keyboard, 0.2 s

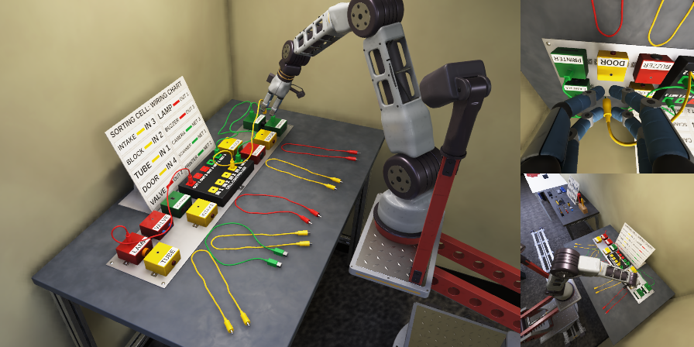R 18 772 1437, -36 92 18, -35 5 -93, 5, tips 18 -11 147, 18 10 147, -18 12 147, -18 -12 147. Base. Camera 930, -1 60 80, 100 2 0

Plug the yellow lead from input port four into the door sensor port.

> a7 f16 s2 k3 e4 j3
